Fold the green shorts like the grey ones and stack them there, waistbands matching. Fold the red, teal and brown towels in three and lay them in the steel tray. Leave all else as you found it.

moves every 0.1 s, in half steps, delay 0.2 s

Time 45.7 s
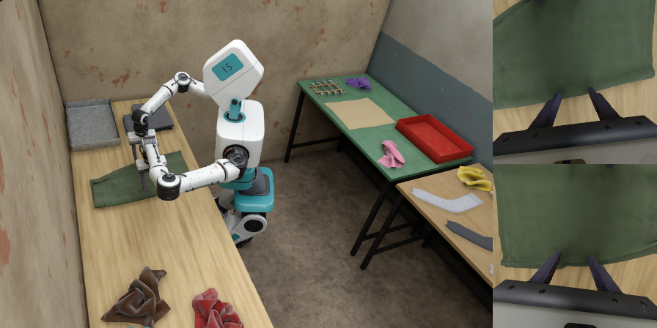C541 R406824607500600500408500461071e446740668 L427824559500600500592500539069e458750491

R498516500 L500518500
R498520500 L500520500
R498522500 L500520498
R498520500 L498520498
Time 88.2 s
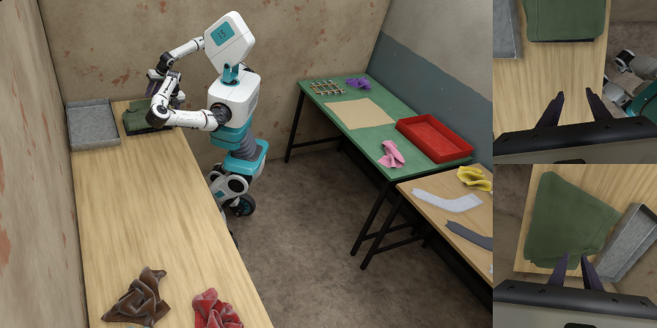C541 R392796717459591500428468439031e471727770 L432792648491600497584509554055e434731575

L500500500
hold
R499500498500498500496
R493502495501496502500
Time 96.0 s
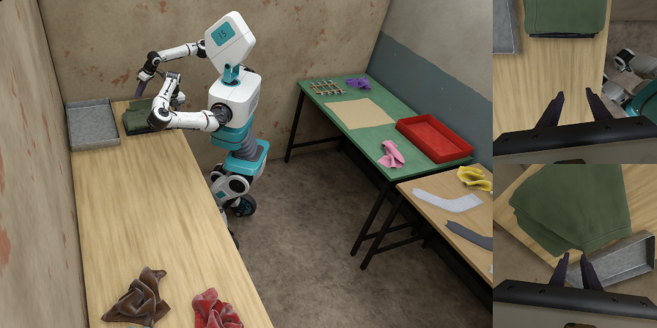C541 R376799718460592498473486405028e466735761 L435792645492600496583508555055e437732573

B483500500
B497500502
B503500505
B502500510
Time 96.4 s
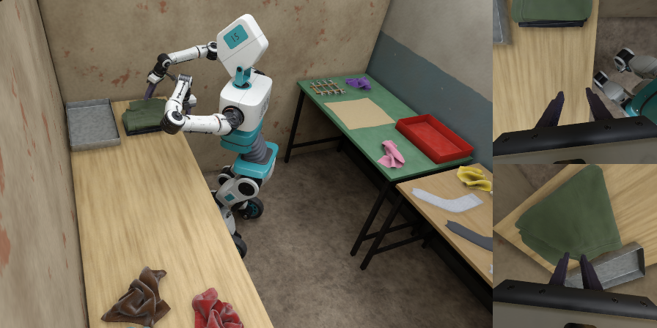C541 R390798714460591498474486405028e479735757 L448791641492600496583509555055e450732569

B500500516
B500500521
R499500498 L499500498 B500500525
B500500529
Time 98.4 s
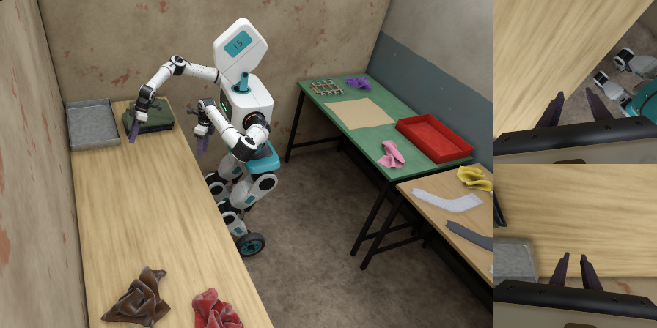C541 R392799608471592473540486409028e434735698 L483791589496600492530509595055e530732534

R500500500500500500500 B500500582
B500500583
B500500584
B500500585
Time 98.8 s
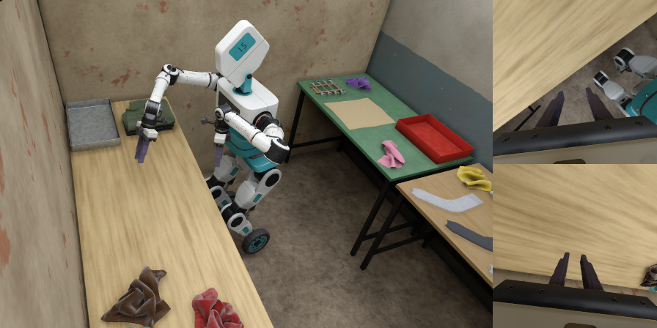C541 R411799573478592467561486422028e429735671 L504791577498600491505509599055e564732536

B500500585
B500500585
B500500584
B500500584
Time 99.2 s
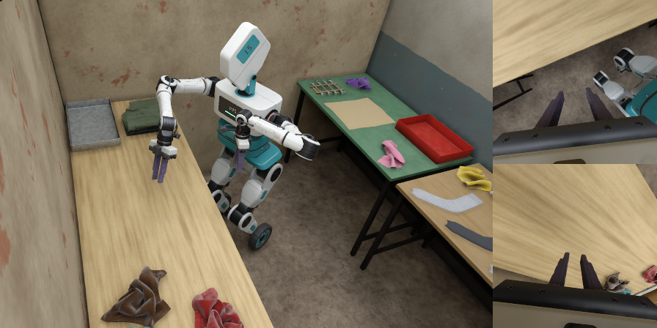C541 R439799543488592462580486441028e432735642 L528791571500600491479509597055e596732547

B500500583
B500500582
B500500580
B500500578
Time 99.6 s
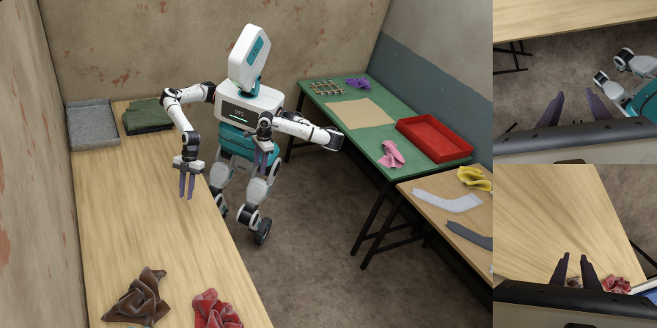C541 R474799522498592461592486464028e441735615 L553791572503600492455509589055e625732566

B500500576
B500500574
B500500572
B500500569
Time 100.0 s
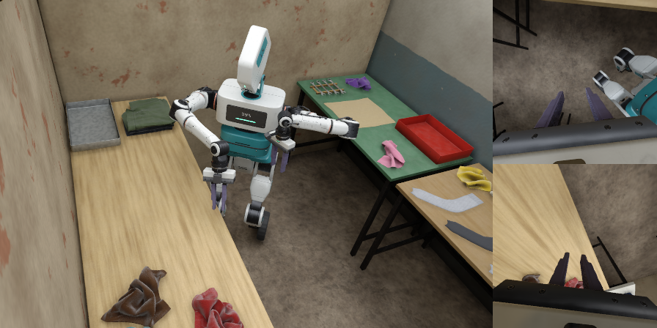C541 R511799510508592461598486487028e456735593 L575791578505600493435509575055e647732590

B500500566
R498500500 B500500563
B500500559
B500500556
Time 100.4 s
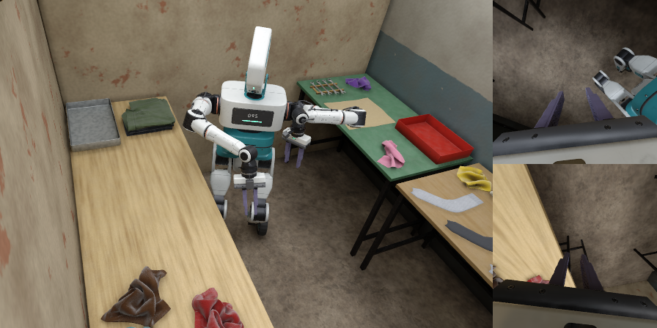C541 R545799508516592464599486508028e474735577 L593791588506600494420509559055e660732615

B500500552
B500500548
L498500500 B500500544
B500500540
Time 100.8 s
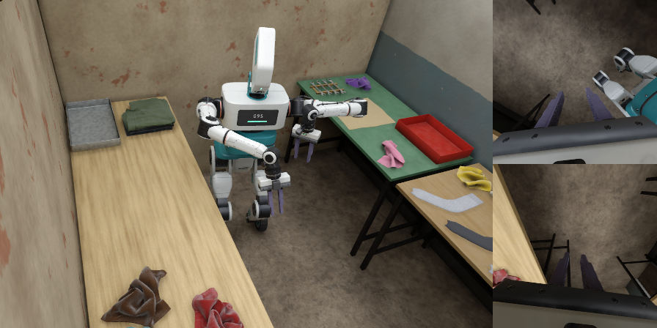C541 R572799512522592467596486525028e490735568 L606791599507600495411509545055e667732637

R498500500 B500500536
L500500498 B500500531
B500500527
B500500522
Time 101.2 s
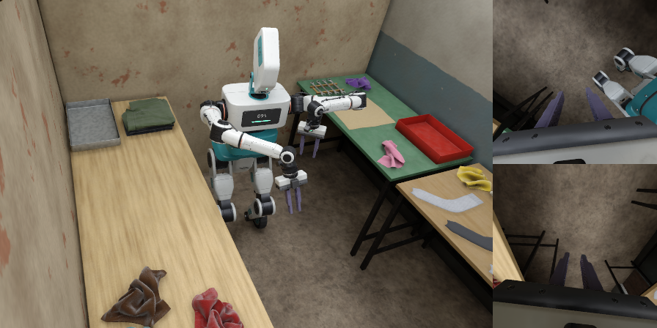C541 R591799517526592470592486537028e503735562 L614791608508600496406509533055e670732654

B500500517
R498498500 L498500500 B500500512
B500500508
B501500503
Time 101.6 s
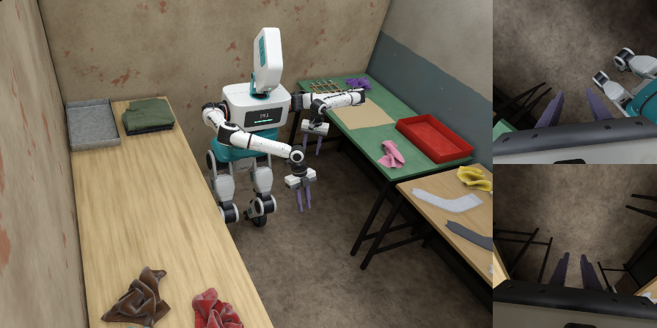C541 R602799521528592472589486544028e510735560 L618791613508600496404509526055e670732663

B506500500
B515500500
B527500500
R501504496 B537500500
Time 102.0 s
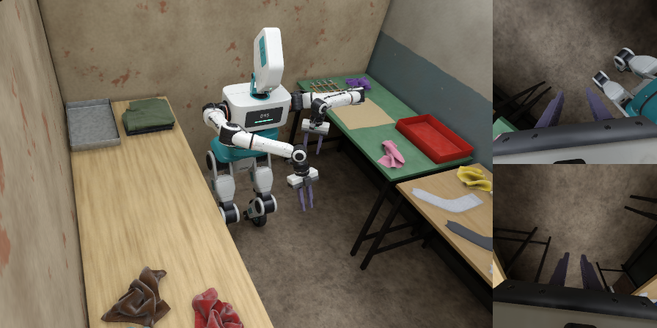C541 R604798522529592472588486545028e512735559 L618791614508600496404509525055e671732663

B546500500
B554500500
B559500500
B563500500
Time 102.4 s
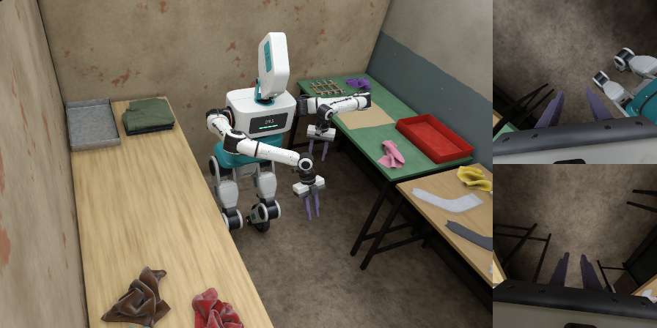C541 R610799507529592472588486545028e518735545 L625791600508600496404509525055e677732650

B565500500
B565500499
B563500499
B559500500
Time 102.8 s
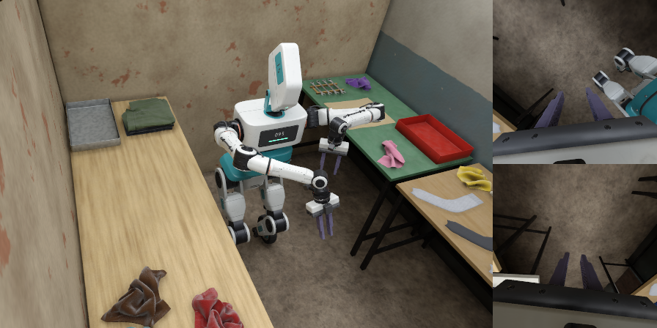C541 R621799482529592472588486545028e529735519 L636791574508600496404509525055e688732624

B553500500
B546500500
B537500500
B528500500
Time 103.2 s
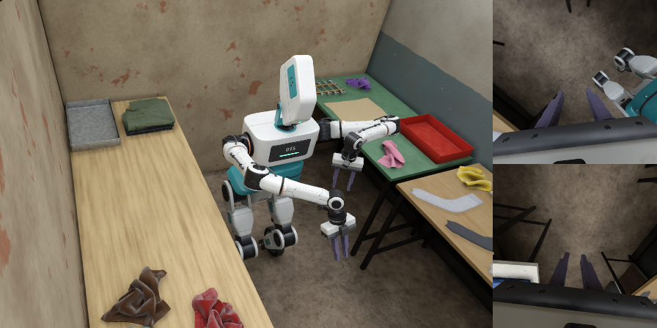C541 R632799457528592472588486545028e540735495 L647791550508600497404509525055e699732600

B517500500
B507500499
B502500496
B502500489
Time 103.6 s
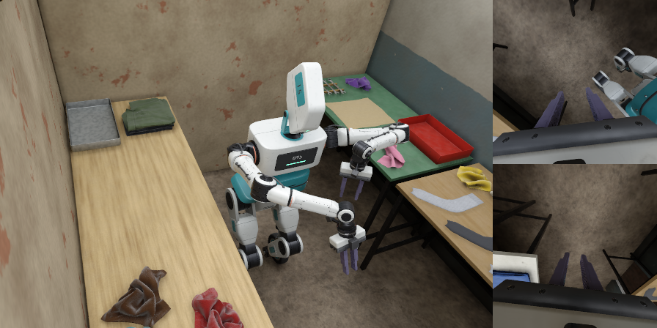C541 R637799445528592472588486545028e545735483 L652791538508600497404509525055e704732588

B505500481
B508500473
R499500498500502500500 L500500498 B511500465
R498500500 B513500458
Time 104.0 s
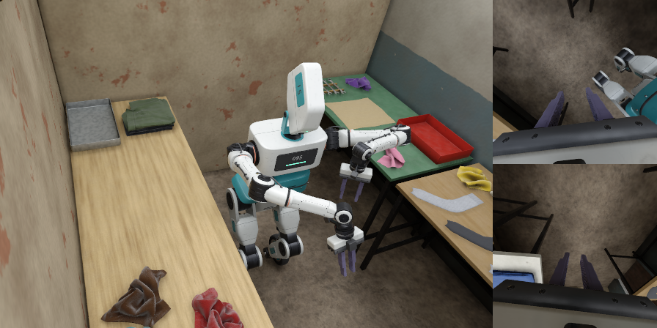C541 R633799443527592471590486542028e542735483 L651791534508600496404509528055e705732582

L498500498500502500500 B515499452
B516499445
R498500498 B518499439
B519499435
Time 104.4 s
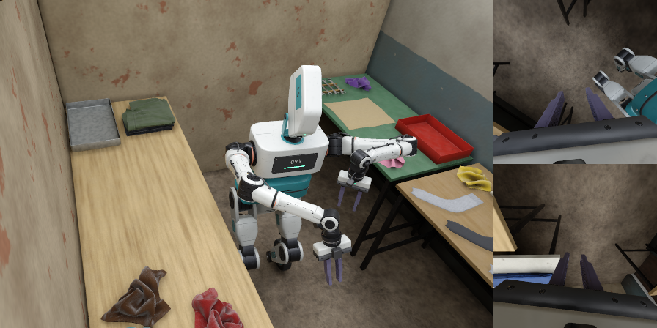C541 R616799431523592468595486530028e531735482 L645791520507600495409509540055e705732561

R498500500 B521499431
B522499426
B522498423
B523498421
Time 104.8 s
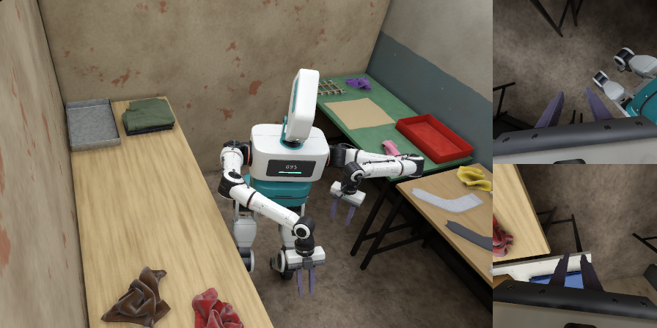C541 R586799417517592464599486510028e513735485 L632791498506600494419509558055e699732527

R498500500 B524498420
B524498419
B523498419
B523498419
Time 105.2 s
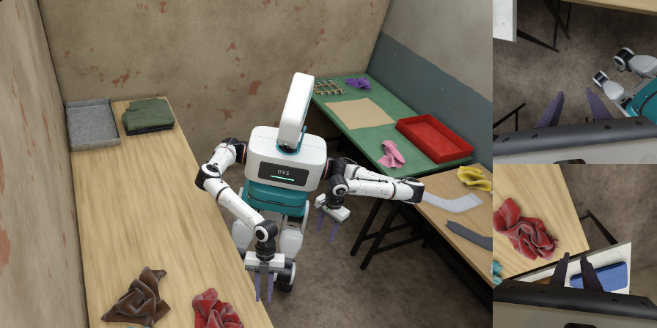C541 R546799409507592461598486486028e492735493 L611791477505600493435509576055e683732488

B523499421
B522499424
B521498427
B520498431
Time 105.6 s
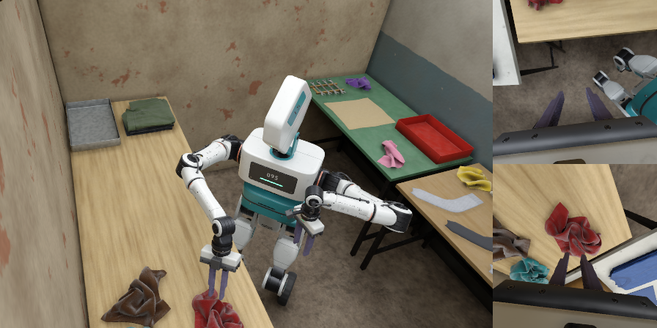C541 R505799412497592460592486462028e473735506 L585791461503600492456509590055e657732454

R500500500 B519499435
B518500440
B516500446
B514499453
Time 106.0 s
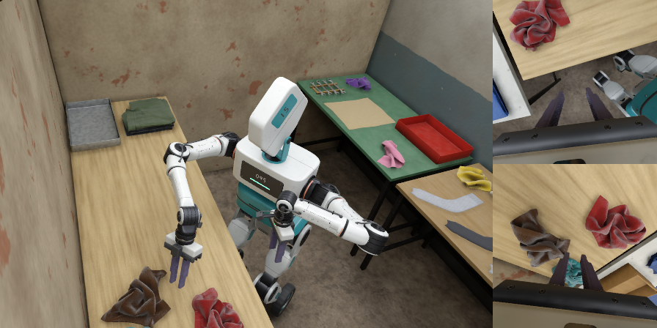C541 R471799422489592462581486443028e460735520 L560791452501600491477509597055e629732430

B512499460
R501500498 B510500467
B507500474
R503500499 L503500499 B505500482
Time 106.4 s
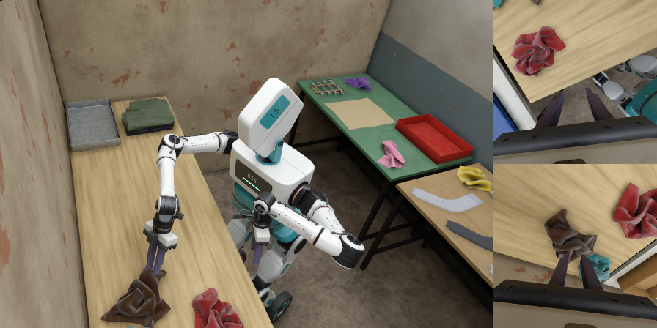C541 R450799432483592464572486432028e453735532 L541791450500600491491509599055e606732418

R503498499 B503500490
hold
L501500498
hold
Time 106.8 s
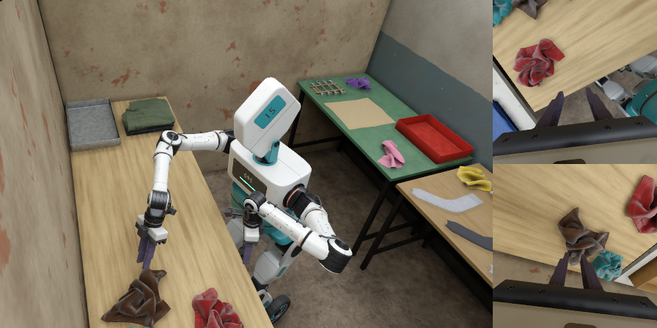C541 R442799437481592465568486428028e451735536 L534791449499600491497509600055e597732413

hold
hold
E506501
E527503
E558506
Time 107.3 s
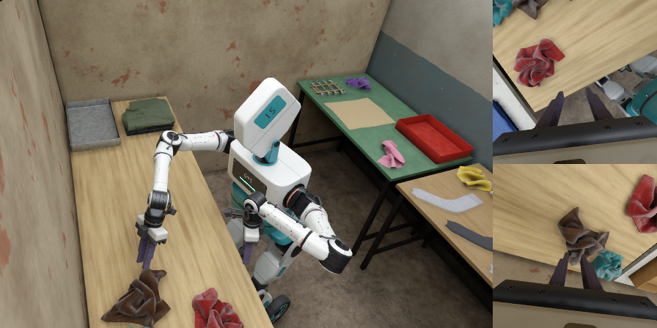C541 R442799437481592465568486428028e452735536 L535791449499600491497509600055e597732413

E585509
E596510
E584508
E555505
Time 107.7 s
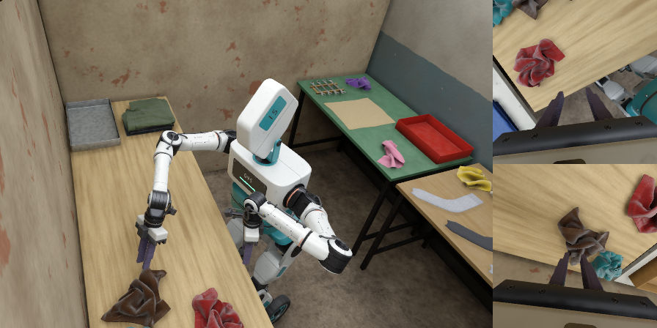C541 R442799437481592465568486428028e452735536 L535791449499600491497509600055e597732413

hold
hold
hold
hold
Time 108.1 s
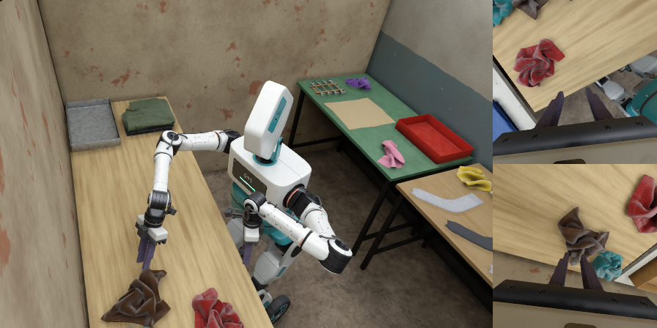C541 R442799437481592465568486428028e452735536 L535791449499600491497509600055e597732413

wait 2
R497496511498504497503 L496502497500498500500
R496492525495510496505 L490506494502496499500
R493486541493516492500 L482510492503494501500
R490482552490520487508 L478512489503494501497
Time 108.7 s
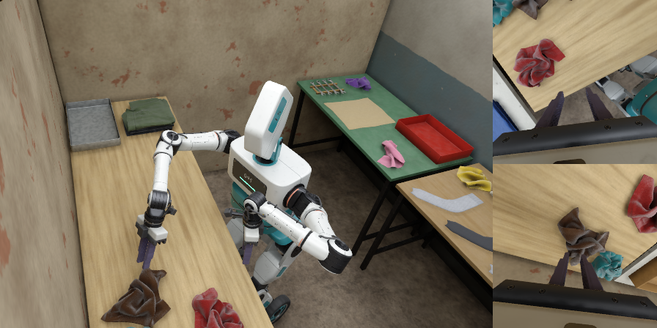C541 R442798438482592465567485427028e451735537 L534791449499600491497509600055e597732413

R489478561487522485500 L474514487503492501500
R490478568486526483500 L472516486503492501500
R491476569486526480500 L473518488504492500500
R491478569488526479505 L473518485503492501497
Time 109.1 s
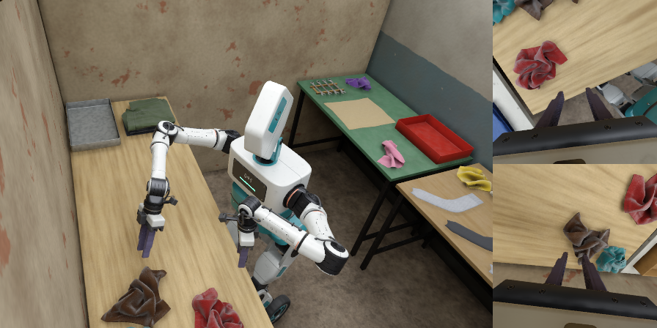C541 R440795449484590460554474420036e445733551 L530794446499600494492506599055e594734413

R491478569488526479500 L474518487503492501500
R493478566487526477500 L475518489503492501500
R493480566487524477500 L475518489503492501500
R492480564487524477505e501510587 L477518488503492501500
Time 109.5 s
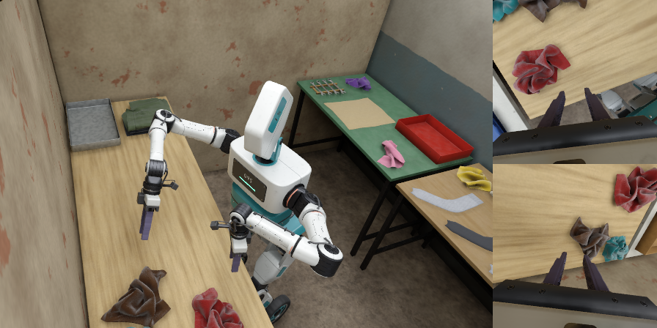C541 R438789465488588453531459415041e440733571 L524798444500600497486503599049e591736412

R494480563486524476500 L480518488503494501500
R496482562486524476500 L481518490500494500497
R497480559486522476500 L482516492500494500500
R497480559488522475503 L482518492503494501500e487502501
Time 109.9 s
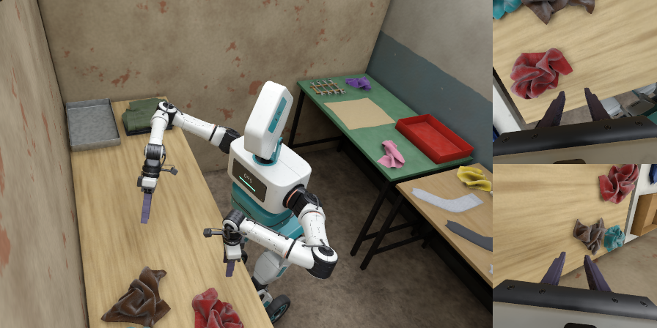C541 R436785479494584446507446416046e439736591 L519802441500600499480501598049e587738411

R498482558490522474500 L484518493
R498484558490520474500 L486518492500496500500
R499484556487520473500 L487518493500496500500
R499484556487520473504 L488518495500496500500
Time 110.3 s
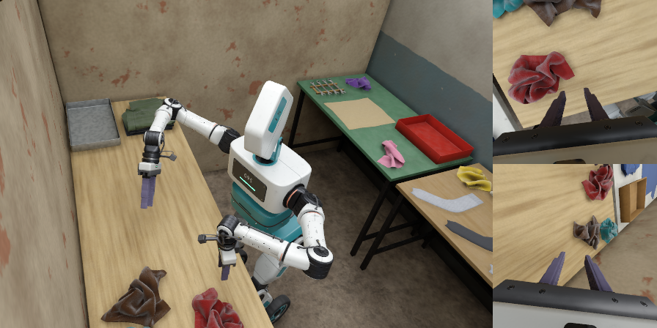C541 R436780492499578438481439423049e443742608 L515806439500600500476500597046e584739411

R501484555489518472500 L488518495
R502484552488516470500 L488518495498498501497
R502484552488516470500 L491518496500496500500
R502484552488516470500 L491518496
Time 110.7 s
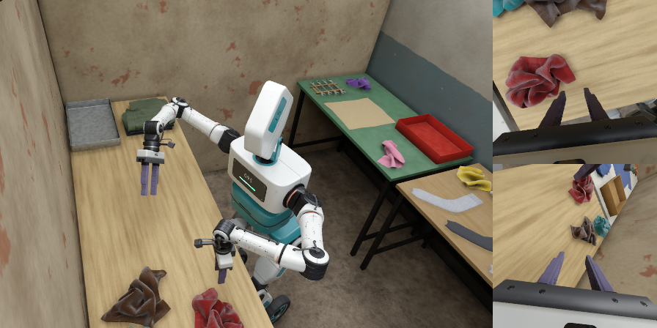C541 R436777505505571430457438434053e449749622 L512810438500600500473500596046e582740411

R502486549490516469500 L491518496500498500500
R502486549489514467504 L491518496498498501500
R504486548489514467500 L491518496
R504486548489512467505 L492518498500498500500
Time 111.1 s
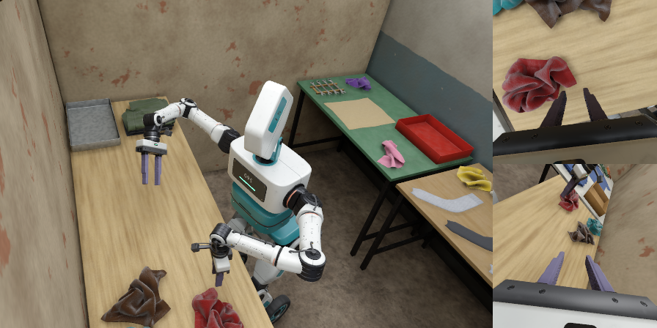C541 R436773516511563423436445447053e458756633 L510814437501600500471500596043e580742411

R505488545489510467500 L494518497
R507488544489510467506e537530525 L494518497501498502500
R507488544489510467500 L495518498
R506488543489510467500 L496516497500498500500e494500501
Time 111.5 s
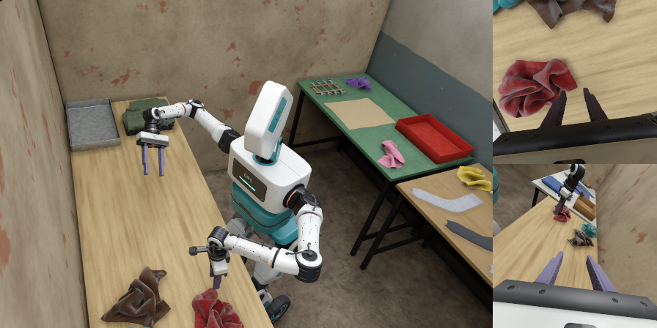C541 R437770527517551416419459458058e467761641 L508818436500600500470500595043e578744411

R505490538490508469500 L496516497
R507492533491504473500 L497514499
R505494525494502481500 L499512498
R503496517496502489500 L497506499
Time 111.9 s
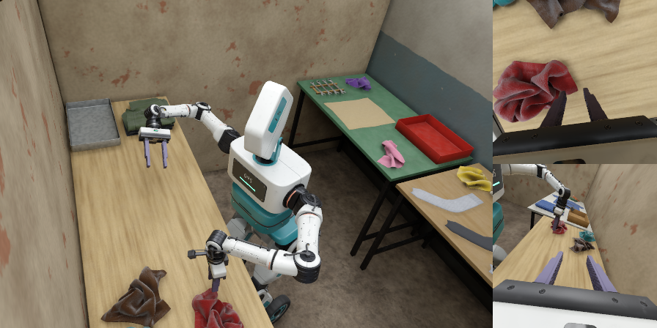C541 R438767536522539410408477468059e475767645 L507822436500600500469500595043e577745411

R502498508499502494500
hold
hold
hold
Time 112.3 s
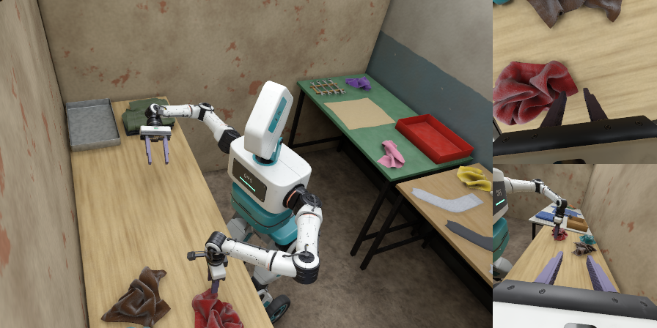C541 R439766540524533409405486470059e478768647 L506824436500600500469500595043e577746411

L500504500
L500508500500498500500
L500512500
L500514500500498500500
L498518501500498500500
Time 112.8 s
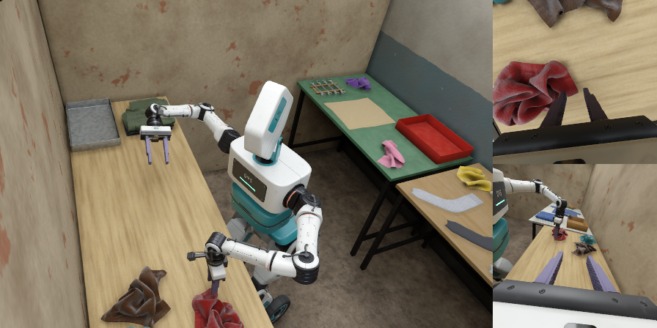C541 R439766540524533409405486470059e478768647 L506825436500600500468500595043e577746411

L498520501500496500500
L498520501
L498518501500496500500
L500516500
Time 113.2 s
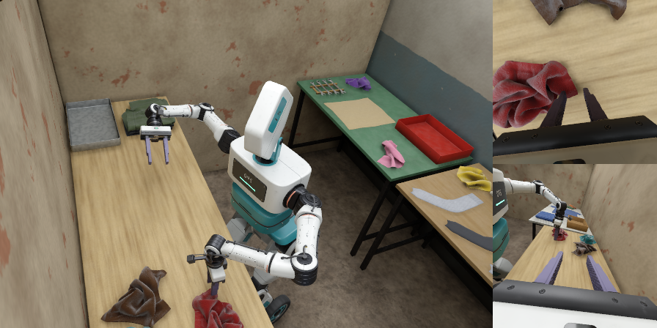C541 R439766540524533409405486470059e478768647 L506828436500600500466500594043e576748411

L500514500
L500510500500498500500
L500506500
hold
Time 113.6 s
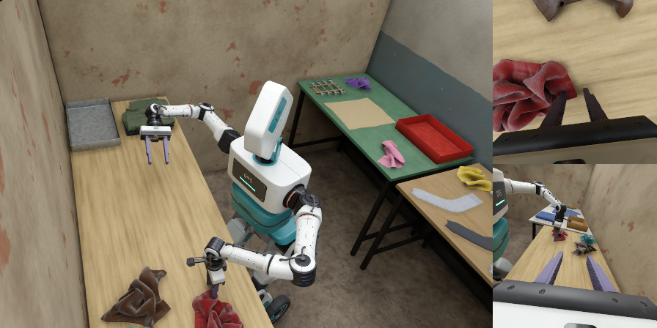C541 R439766540524533409406486470059e478768647 L506832436500600500465500594043e575749411

L501504502
hold
hold
L501504502500500500492
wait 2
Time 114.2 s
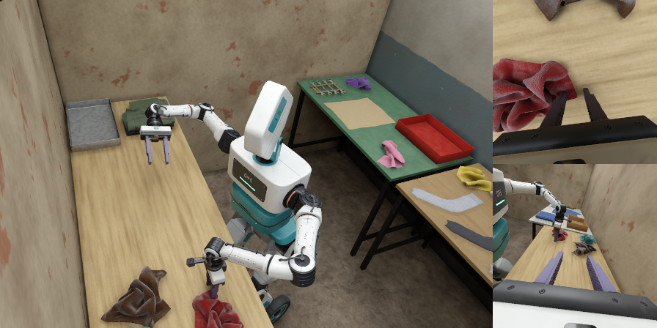C541 R439766540524533409406486470059e478768647 L506832436500600500464500593043e575750411

hold
L502502499503500501492
L503502496
L503502494502500499492
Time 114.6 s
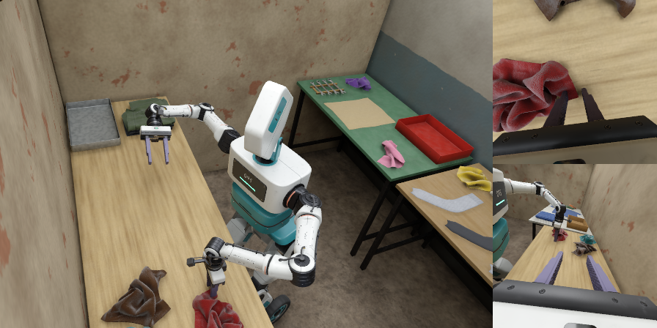C541 R439766540524533409406486470059e478768647 L506832436500600499464501593035e575750411

L502504492
L503502494500500500493
L505502493
L504502491500500500494
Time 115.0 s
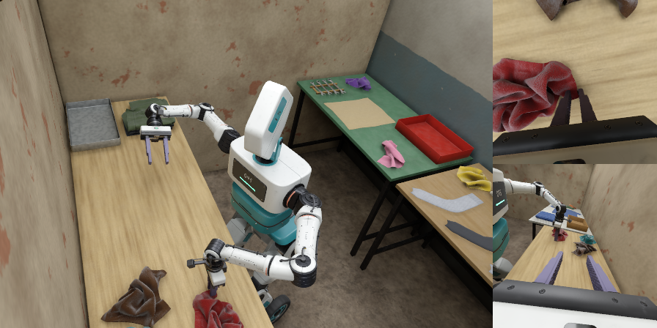C541 R439766540524533409405486470059e478768647 L506833435500600500464500593019e576750411

L504502491500500500494
L504502491500500500495
L504502491
L503502494
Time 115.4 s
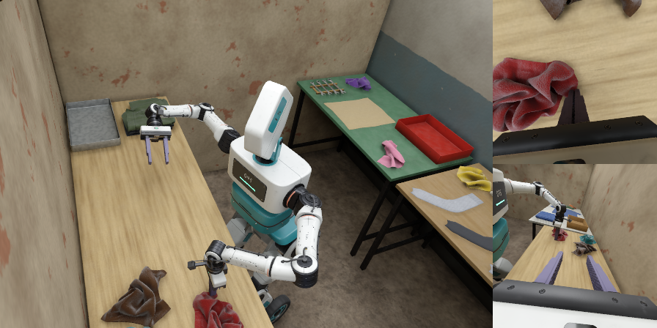C541 R439766540524533409406486470059e478768647 L507833433500600500464500593002e577750410

hold
hold
hold
L502498499
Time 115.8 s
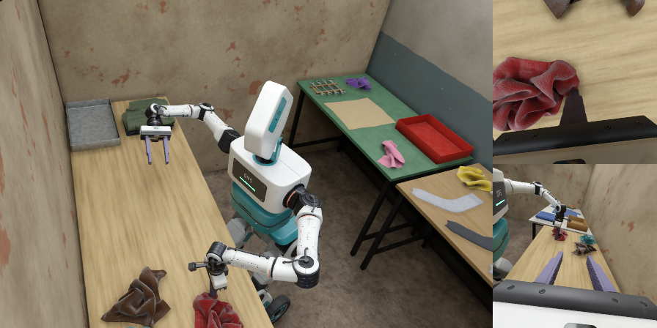C541 R439766540524533409406486470059e478768647 L508833432500600500464500593000e578750410

L500494500500500500510
L498486501500500500509
L497480504500500500526
L498478505e499480503
L497476506500500500533e495484503
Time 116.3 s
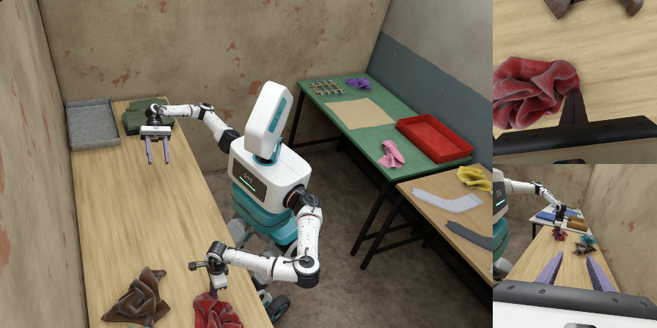C541 R439766540524533409406486470059e478768647 L508831432500600500464500593009e578750410

L497480506e497492502
R500500500 L498488505500500500540
L499492503500500500528
L498494501
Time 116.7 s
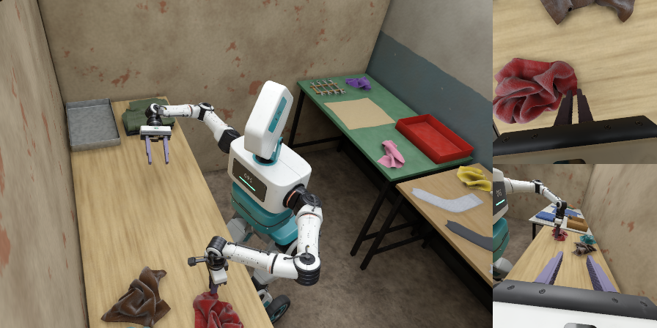C541 R439766540524533409406486470059e478768647 L507826433500600500464500593022e578747411

L498498501
hold
hold
hold
